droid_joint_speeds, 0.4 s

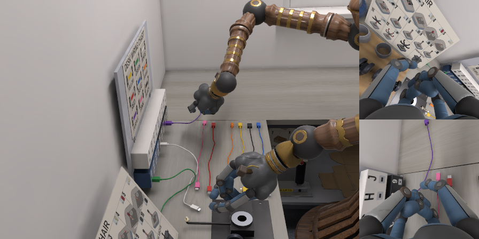R joints 21 100 -113 105 60 -97 -45, 748 -147 110, 48 -53 -70, -45 53 -72, 0, tips 0 24 140, 17 0 178, 0 -24 101, -17 0 179. L joints 106 118 -106 128 51 -19 -116, 598 602 242, 77 7 -63, 63 5 78, 0, tips 0 -23 140, 20 0 178, 0 25 102, -20 0 178. Torso joints 186. Base. Camera 508 1443 962, 17 -85 -49, -98 -17 -6

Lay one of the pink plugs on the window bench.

[-0.19, 0.01, -0.07, -0.39, 0.49, -0.19, 0.39, 1.00, 0.000, 0.000, 0.000, 0.000, 0.000, 0.000, 0.000, 0.000, 0.000, 0.000, 0.000, 0.000, 0.00, 0.00, 0.00, 0.00, 0.00, 0.00, 0.00, 1.00, 0.000, 0.000, 0.000, 0.000, 0.000, 0.000, 0.000, 0.000, 0.000, 0.000, 0.000, 0.000, 0.001, 0.000, 0.000, 0.000]
